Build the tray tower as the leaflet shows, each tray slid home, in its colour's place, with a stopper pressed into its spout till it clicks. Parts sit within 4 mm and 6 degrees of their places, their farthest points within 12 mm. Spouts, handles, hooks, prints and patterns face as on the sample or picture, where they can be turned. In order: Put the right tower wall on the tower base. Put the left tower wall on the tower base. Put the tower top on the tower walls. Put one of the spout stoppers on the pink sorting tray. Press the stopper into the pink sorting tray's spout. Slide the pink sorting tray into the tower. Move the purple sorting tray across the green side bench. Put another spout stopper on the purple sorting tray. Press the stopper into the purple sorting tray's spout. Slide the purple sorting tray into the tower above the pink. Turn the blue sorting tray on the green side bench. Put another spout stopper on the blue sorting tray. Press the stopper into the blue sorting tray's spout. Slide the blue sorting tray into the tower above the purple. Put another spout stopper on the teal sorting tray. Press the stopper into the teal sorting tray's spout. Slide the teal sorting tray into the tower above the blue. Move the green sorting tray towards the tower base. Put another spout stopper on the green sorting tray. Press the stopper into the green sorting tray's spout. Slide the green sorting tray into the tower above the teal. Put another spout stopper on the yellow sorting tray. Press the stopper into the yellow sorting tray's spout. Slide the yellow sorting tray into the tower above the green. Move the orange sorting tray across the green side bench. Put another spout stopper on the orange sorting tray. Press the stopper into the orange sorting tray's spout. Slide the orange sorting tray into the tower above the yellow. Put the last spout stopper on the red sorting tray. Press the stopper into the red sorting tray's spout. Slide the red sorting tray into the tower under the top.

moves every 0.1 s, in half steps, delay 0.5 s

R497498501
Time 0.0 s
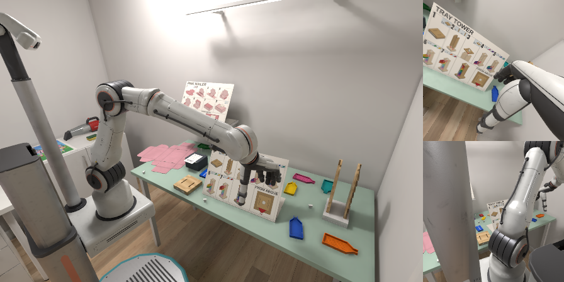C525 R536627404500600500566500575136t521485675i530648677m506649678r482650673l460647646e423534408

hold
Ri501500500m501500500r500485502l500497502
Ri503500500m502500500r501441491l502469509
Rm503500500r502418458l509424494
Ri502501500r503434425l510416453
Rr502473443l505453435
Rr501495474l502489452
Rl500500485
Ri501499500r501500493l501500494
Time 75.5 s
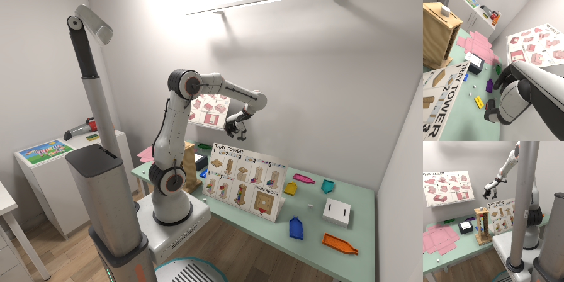C525 R531627521506599511433496574016t524539655i524592657m509561605r486557593l470556585e477531432

R510572570505514492500t501504497i501494497m500500497r499501497l500500497
R503570575505514492500t500501500i500500499m500501500r499500500l500499500
R493566578505514492500i500502501l500500501
R487564581504514493500m500500502r500500502
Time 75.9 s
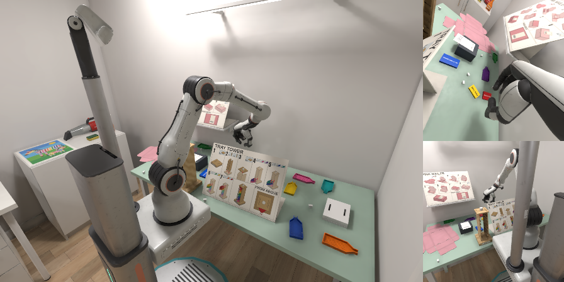C525 R543644532511599511440498580011t524543655i525589657m509561605r486557593l470556585e488539442

R480560584504514493500m500500501
R476556587505514492500
R473546585505512492500
R473536577504510493500
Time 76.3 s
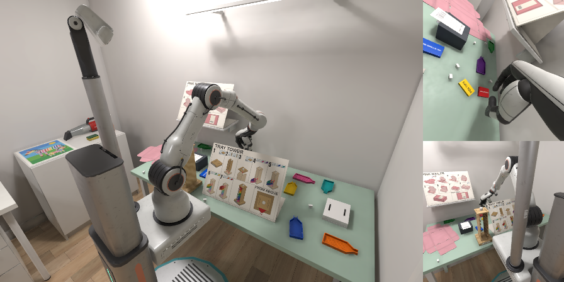C525 R547661548516598510449499586007t525545653i525586655m509561604r486557592l470555583e493547452

R476524561503506495500
R482516540
R490504520504502498500
hold
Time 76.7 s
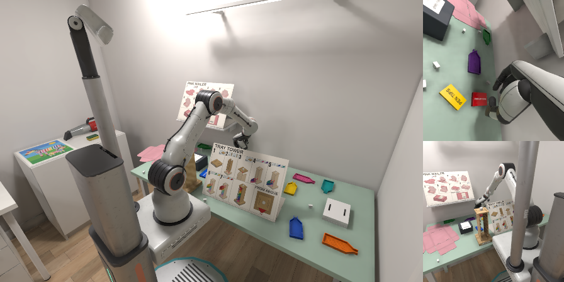C525 R544677568521597509460501591009t524544655i525589657m509562606r486557594l469556585e494559467

R496496500
hold
hold
hold
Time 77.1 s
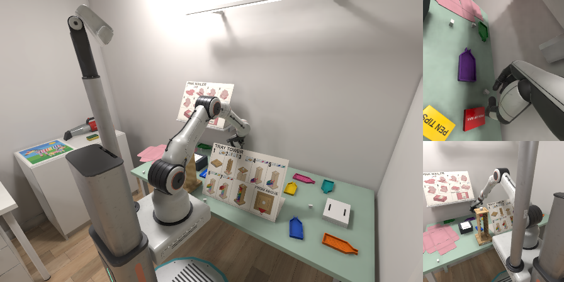C525 R540682580523597508463501593009t524544655i525589657m509562606r486557594l469556585e492564473

R499496497
R498494499
hold
hold
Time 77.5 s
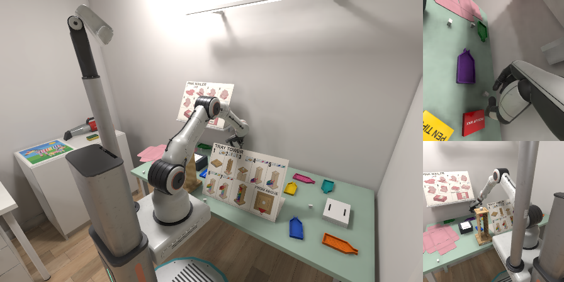C525 R539682580524597509464500593009t524544655i525589657m509562606r486557594l469556585e492563472

hold
R499512497
R498526496t500502500i500498500
R497530498500502500500t500503499i500497499m500500499r500500499l501500499
R497526498t500502500i500498500m499500500r500499500l501500500
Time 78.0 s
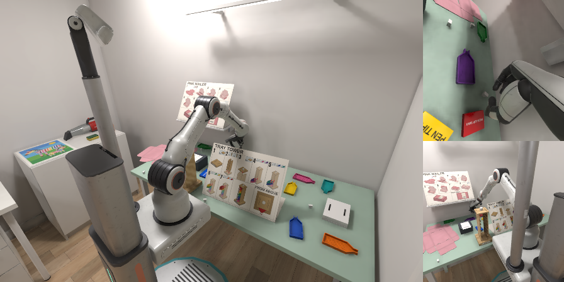C525 R539682581524597509464500593009t524544655i525589657m509562606r486557594l469556585e492563472

R498520496t500502499i500498499m500500499r500500499
R499516497t500501500i500498500m500500501r500500501
R501508498t500503500i500495500
R501502498t500503501
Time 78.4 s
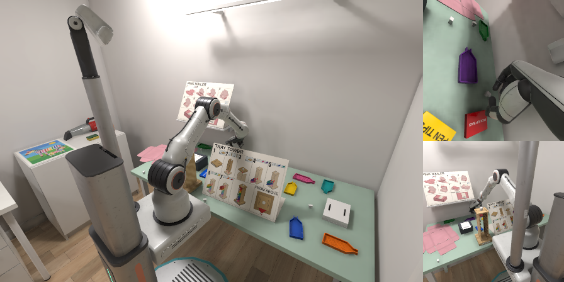C525 R539687580524597508464501593007t524546654i525587657m509562605r486557594l470556584e493565474

Rt500504500i501495500
Rt500503500i501495500
Rt500503500i501495500
Rt500499500i500499499
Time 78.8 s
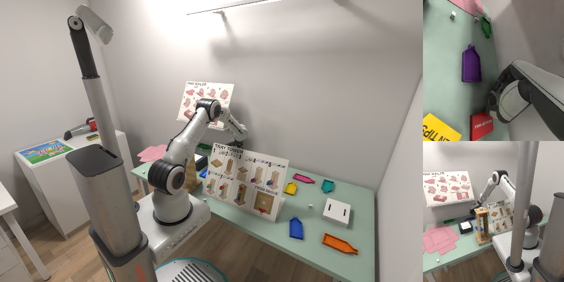C525 R538691580524597508465501594003t524548654i525585657m509561605r486557594l470556585e493567475

R499496497t500502498i500497497m500500498r500500498l500500498
R500482496t501505497i501495497m500499495r500500496l500500496
R504464490502498501500t501506497i501495497r500500496l501500496
R516458475502494501500t501506498i501494498m500500495r500500496l501501496
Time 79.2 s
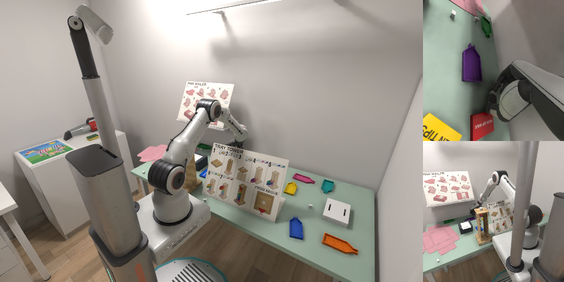C525 R539691580524597509465500594000t524551655i526580657m509562606r486557594l470556585e493567475

R528462456500488500500m500500495r500500496l501501496
R543466439500484500500m500500496r500501496
R557468427499480502500t501506498m500500496r500501496l500501497
R566474421499478502500m500500496r500501496l500501497
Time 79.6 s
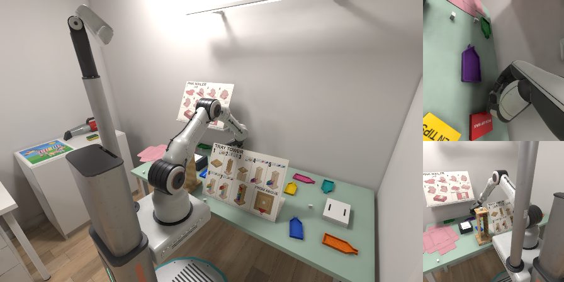C525 R539688580524597509464500593000t524552654i527579656m509561602r486557591l470556582e493566474

R568476425499480502500m500500496r500501496l500501497
R570480426497480501500m500501496l500501497
R574484426497480501500r499502498
R577486430496482502500m500502498r499502498l500501499
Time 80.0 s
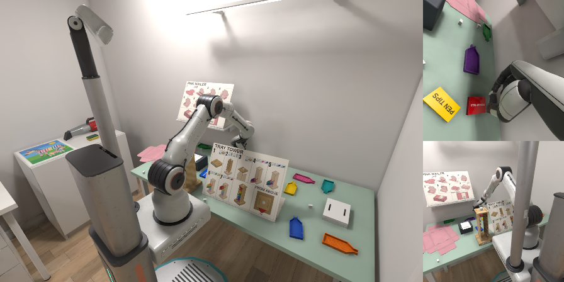C525 R546680570524596512455500589000t524552654i526578657m509561596r486557586l470557577e495561468

R580488432496482502500
R581490435497482501500r500502499
R581494438499482502500
R579502446499484502500
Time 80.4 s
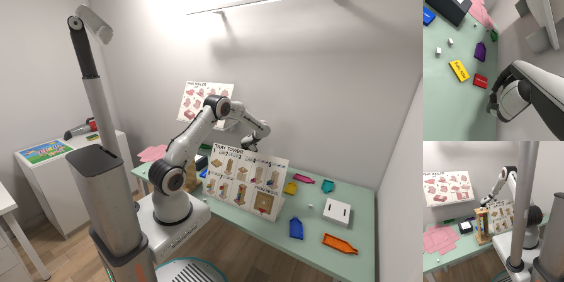C525 R561675554522596516441500581000t524552654i526578657m509562591r486558581l469558573e503560460

R570512452497488501500
R551518464498490499500
R531516477498492499500
R515510488
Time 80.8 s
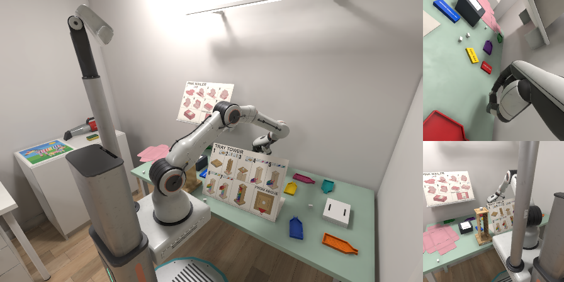C525 R580672539518596519429499571000t524552654i526578657m509563589r486561580l469559573e516570454

hold
hold
hold
hold
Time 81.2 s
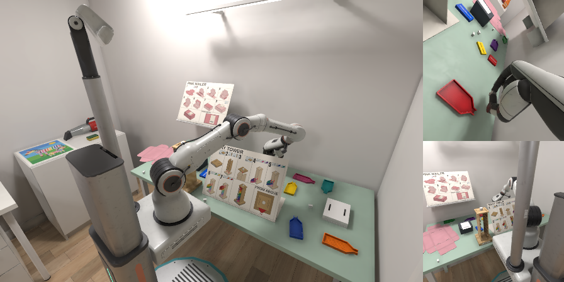C525 R592675531516597520424499565000t524552654i526578657m509563589r486561580l469559573e524583452

hold
R497498501
hold
hold
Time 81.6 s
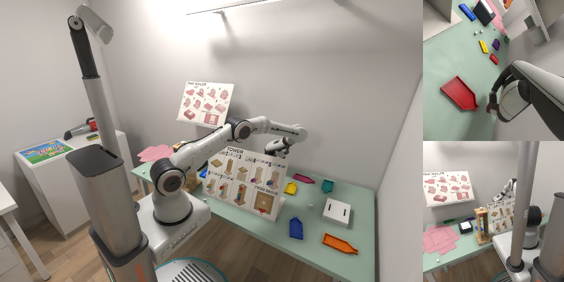C525 R593676531516597519424500564000t524552654i526578657m509563589r486561580l469559573e524584452

hold
B500497500
B501487500
R499500497 B503474500
B505461500
B506451500
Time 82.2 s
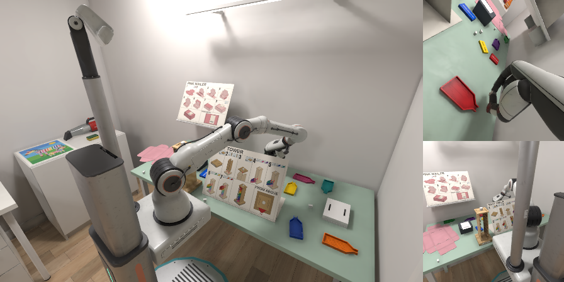C525 R593676531516597519424500564000t524552654i526578657m509563589r486561580l469559573e524583452

B507444500
B507441500
B507440500
B506443499
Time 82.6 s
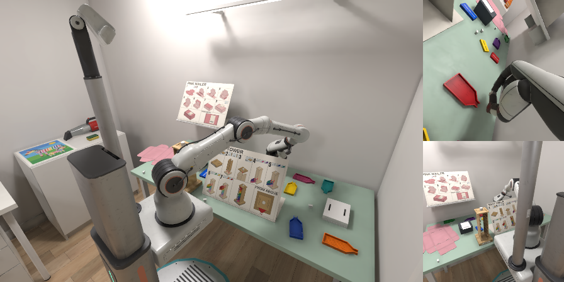C525 R597676528517597519424501565000t524552654i526579657m509563589r486561580l469559573e529583449

B506449499
B505459500
B503471500
B502483500
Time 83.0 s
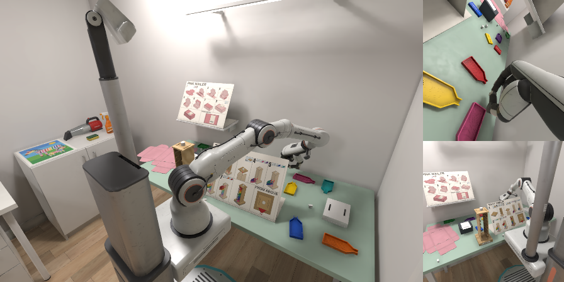C525 R620676512516597519424500565000t524552654i526579657m509563589r486561580l469559573e554583432

hold
hold
hold
hold
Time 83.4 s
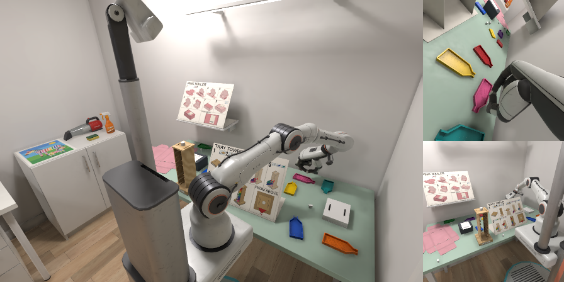C525 R637676500516597520424500565000t524552654i526578657m509563589r486561580l469559573e570584421

hold
hold
hold
R500516500500502500500
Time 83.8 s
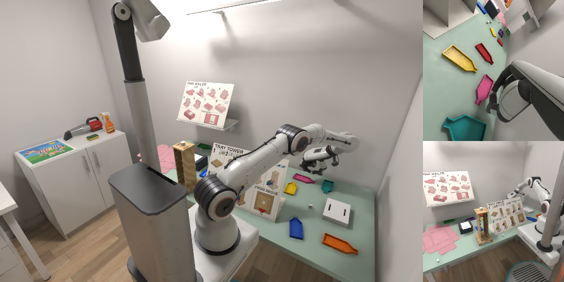C525 R639676499516597519424500565000t524552654i526579657m509563589r486561580l469559573e571584421

R501534498500504500500
R502544497500504500500
R504540498501504498500
R506532494501504498500
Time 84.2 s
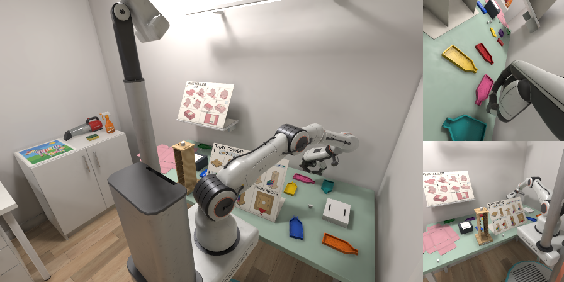C525 R639676499516597519424500565000t524552654i526579657m509563589r486561580l469559573e571583420

R509522489
R513510487500502500500
R513504487
R508500491
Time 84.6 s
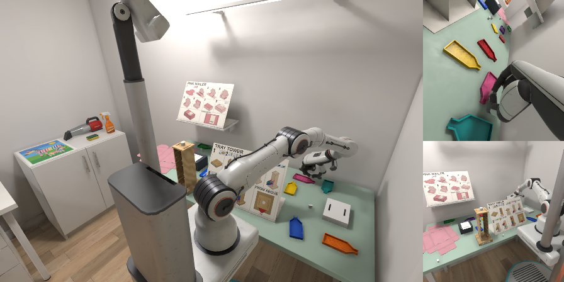C525 R640684499517597519425500567000t524552654i526579657m509563589r486561580l469559573e572587421

R502502497t501504499i501496498
R498504499t500501499i500498499
R498504499t500499500i500501500
R498502499t500499500
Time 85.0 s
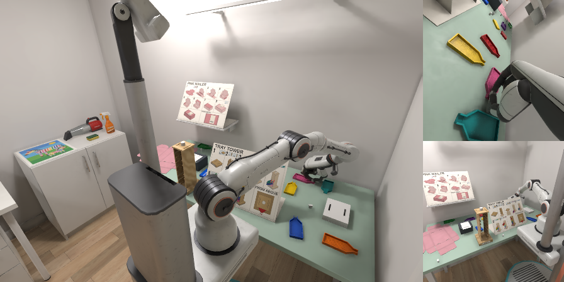C525 R643689496517597518427500568000t524552654i526579657m509563589r486561580l469559573e574591420

Rt500499500i500502500
Rt500498500i499503501
Rt500496500i499505501
Ri499505501
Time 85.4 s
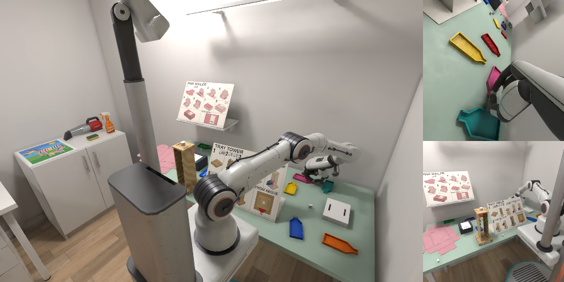C525 R643689496517597518427500568000t524551654i526579656m509563589r486561580l469559573e574592420

Rt500499500i499505501
Rt501501500i500504501
Rt500502500
hold
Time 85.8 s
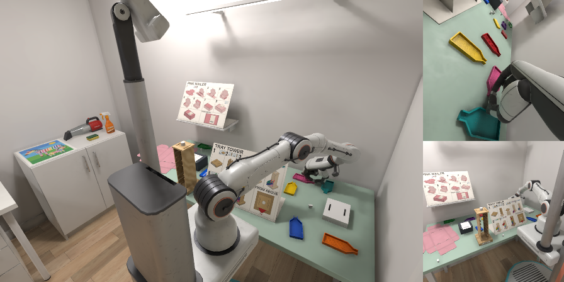C525 R644690496517597518427500568002t524548654i526581656m509563589r486561580l469559573e574592420

R498492499m500499506r500500504l500500503
R498472499i499499500m500499508r500500506l501497507
R498458499500502500500t500499500m500500509r500498505l500498504
R500468500502510501500m500500508r500495506l501498507
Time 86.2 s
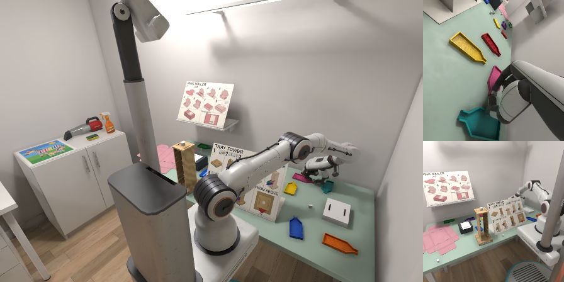C525 R643690496517597518427500568005t525548654i526586657m509563589r486561580l469559573e574592420

R498488499501518503500t500503500i500496499m500500508r500497508l501498507
R498500499500526504500t500505500i501494499
R498500499500532504500i501495500
R498498499500536504500t500503500i500495500
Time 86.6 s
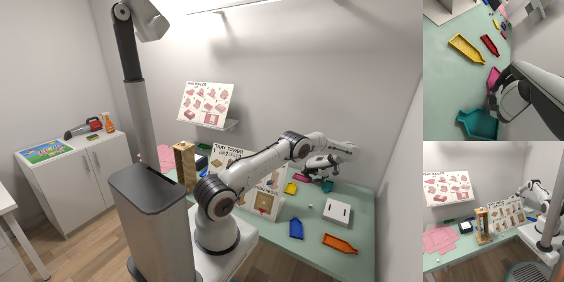C525 R643687496517597518427500568004t524549654i525586657m509562596r486561585l469557578e574590420

R498496499501536506500t500503500i500495500
R498498499501534506500t500503500i500495500
R498500499500534504500t500503500i500495500
R498498499500536504500t500504500i500497500
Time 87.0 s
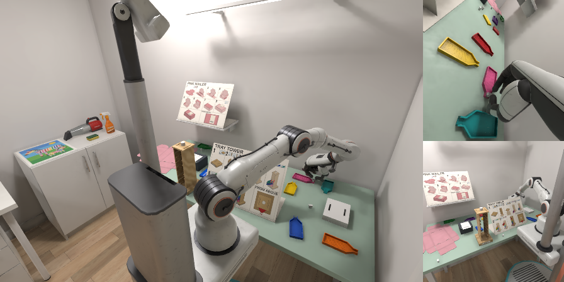C525 R644685496517597514441498581000t524552654i526581657m509562605r486557593l470555585e571582418

R498498499501536506500t500504500
R498498499501534506500t501503498i501495497m500500499l500501499
R498498499500536504500t501501499i501496498m500500496r500501496l501501497
R498498499500536504500m500499495r500500496l501501496
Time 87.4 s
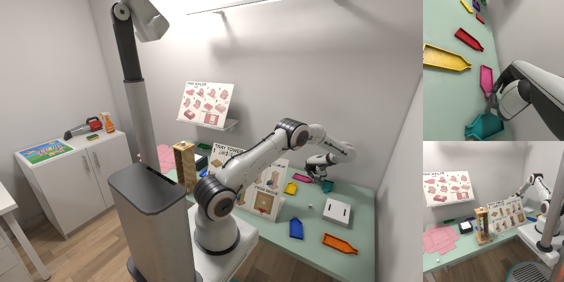C525 R644685496515598510466496594000t524556654i526576657m509562605r486557593l470555585e568575417

R498498499500534504500m500500495r500500496l501501496
R498498499500534504500t500502499m500500496r500501496l500501497
R500498500500536504500l500501498
R498500499499536506500i500498499m500500498l500500498
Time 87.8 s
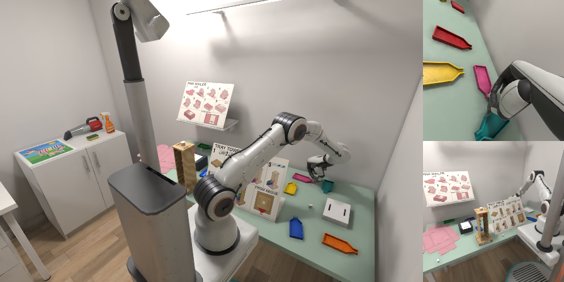C525 R644685495512599506494495600000t525557654i527574657m509562603r486558592l470556584e565569416

R499498497500534504500t500501499
R501498498498534503500
R500498500497536505500
R500498500500534504500
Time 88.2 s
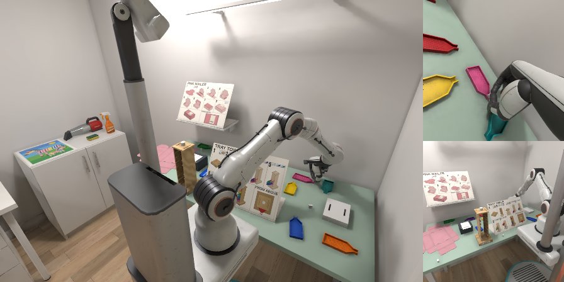C525 R643685495508600503521496598000t524557654i527574657m509562598r486558587l470557579e562564417

R499500497500530504500
R498500499498524503500i500499499
R498498499499516502500
R498502499
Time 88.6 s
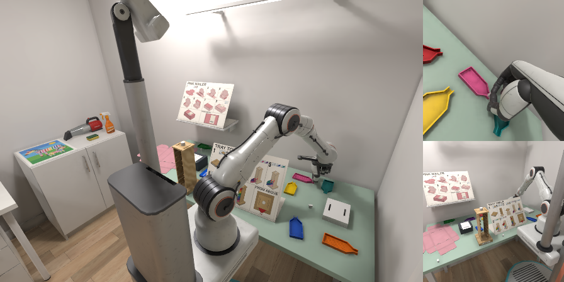C525 R644685495503600500547499588000t524556654i527574657m509562597r486558586l469557578e559562418

R498508499
R498514499
R499516497
R498522496
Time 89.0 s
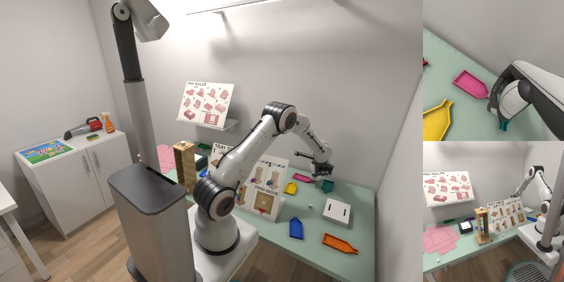C525 R643686495500600499563500578000t524556654i527574657m509562597r486558586l469557578e557560419

R496530495t502513494i502489494
R496534495t504524487i505479487m500500499r499501499l501500499
R494536494t505529483i506475483m500501496r499501497l500501497
R494536494497500501500m500500496r500501496
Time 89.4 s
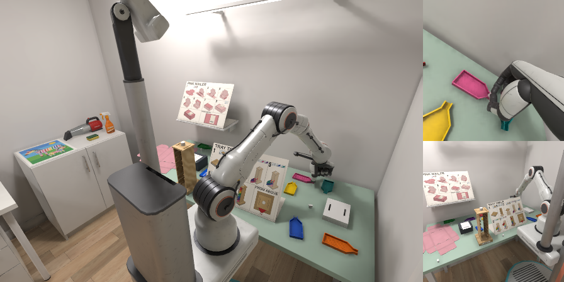C525 R644687495501600500563500577000t524556654i527573655m509562597r486558586l469557578e557561420

Rt505529484m500500496r500501496l500501497
Rm500501497r500501497l500501497
Rm500501497r500501497
R493532496t505527486i505477486r500501498
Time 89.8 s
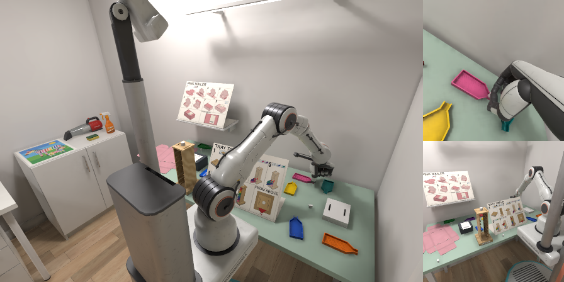C525 R644688495501600500563499577000t525557652i527572653m510562595r486559585l469557577e558562420

R494512494t504523489i504480489m500501499l501501499
R494494494t503521490i503482490l500501500
R494492494501500506500t502511494i502491495m499500503r500499502l501499502
R496492495506500509500t501495500i499508500m499499508r500497510l501497507
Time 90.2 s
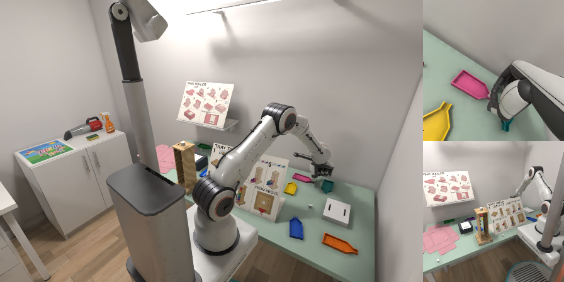C525 R644688495501600500564499577000t524557652i527572653m510563590r486560580l469559573e558562420

R500492496509498508500t500485503i497518502m500496512r500497512l502495509
R501494498509500508500t500484503i498517502m500498511l501498508
R498498499506500509500t500490501i498510502m500498506r500499504l500500505
R498502499506500509500t500497499i499503500m500501504r500500503l500500502
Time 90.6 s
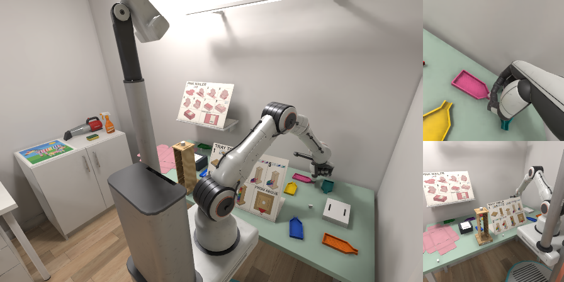C525 R643687495499600500564501577000t524558653i528572655m509564590r486560580l469559573e557561419

R499506497508500510500l500500502
R500510496506500509500
R501516498504500505500
R500522500
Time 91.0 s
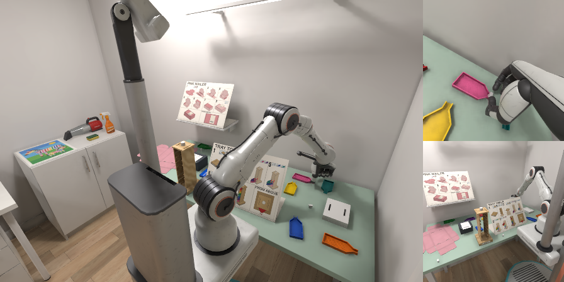C525 R643686495494600505563500577010t525544656i526590657m509561603r486557592l470555582e559562418

R499520497
R499514497t500504500i500497500
R499508497t500505500i500495500
R498504499i500495500
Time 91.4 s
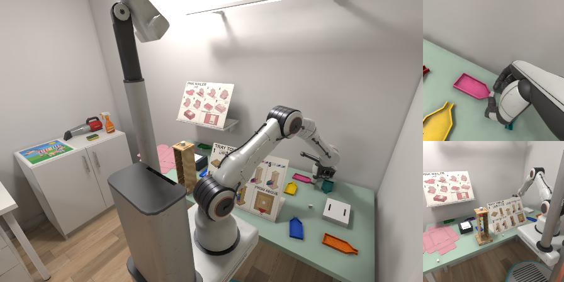C525 R643689494487599510563501578013t524542655i525591656m509562606r486557594l470555585e562565417

Rt500503500i501495500
Ri501495500
Rt500502500i501495500
Rt500501499i500498499m500500499r500500499l501500499
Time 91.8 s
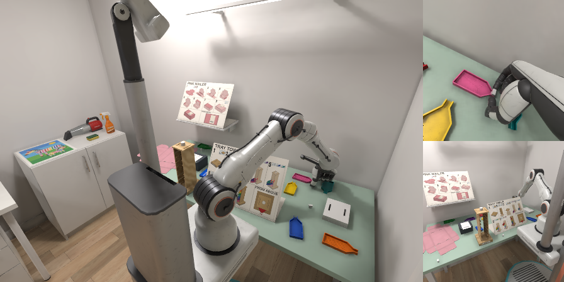C525 R643693494487599510563501578008t525546655i525589656m509562606r486557594l470555585e563567418

R498500499t501507496i501493496m500500496r500500496l501501497
R498498499t501512494i502488493m500499495l501501496
R498482499t501512494m500500495r500500496l501501496
R498462499t501513495i502487494m500500495r500500496l501501496
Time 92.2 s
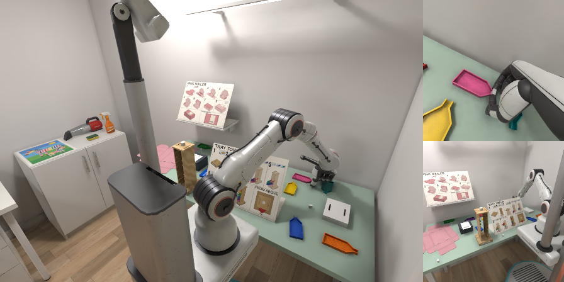C525 R643692494487599510563501578003t525548655i526584657m509562606r486557594l470555585e563567418

R497436498m500500495r500500496
R490418496t501509497i502490496m500500496r500501496l500500497
R483404494i502490495m500500496r499501496l500500497
R473398490t501511495i502489494m500500496r499501496l500501497
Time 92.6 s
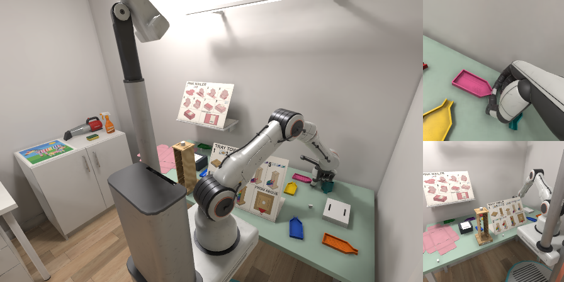C525 R643692494487599510563501578001t525549653i526583656m509561601r486557591l470556581e563567418

R467398489t502513494i502487493m500501496r500501496l500501497
R461400487r500501497l500501497
R453404485499504502500m500502498r500502498l500501498
R445404482499510502500m500502498r499502498
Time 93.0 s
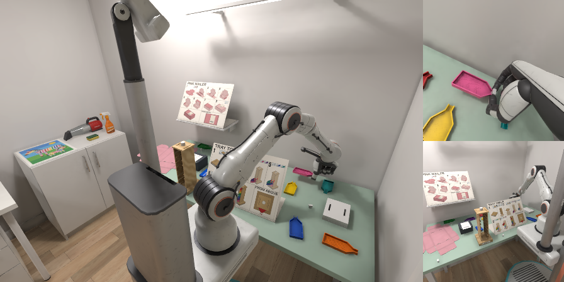C525 R641675494488599510563500577002t524549654i526583656m509561594r486558585l470557576e557557414

R439410481501516503500
R434412480501520503500
R429420477498522503500
R423424476498524503500
